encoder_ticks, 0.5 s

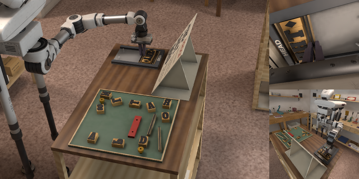R joints -88 93 84 82 87 95 96, 645 428 34, 1 0 -100, -100 0 -1, 8. Torso joints 612. Base. Camera 1181 -1363 1226, -25 75 -61, 96 28 -5
1050,3112,3009,2977,3039,3131,3139,8,612,0,0,2048

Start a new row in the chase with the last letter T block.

1055,3125,2974,3002,3026,3166,3104,48,613,0,0,2048
